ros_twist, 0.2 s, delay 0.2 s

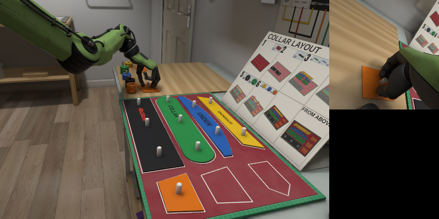R 478 -577 29, 0 0 -100, -6 -100 0, 22, tips 15 29 124, 24 66 125, 6 65 125, -10 40 66. Base. Camera -477 -573 397, 89 -7 -45, -6 -100 3

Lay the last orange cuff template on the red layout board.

twist: {linear: {x: 0.000, y: 0.000, z: 0.000}, angular: {x: 0.00, y: 0.00, z: 0.00}}
gripper: {position: 0.011}
thumb: {thumb_x: 0.000, thumb_y: 0.000, thumb_z: 0.000}
index: {index_x: 0.000, index_y: 0.000, index_z: 0.000}
middle: {middle_x: 0.000, middle_y: 0.000, middle_z: 0.000}
ring: {ring_x: 0.000, ring_y: 0.000, ring_z: 0.000}
cmd_vel: {linear: {x: 0.000, y: 0.000}, angular: {z: 0.00}}
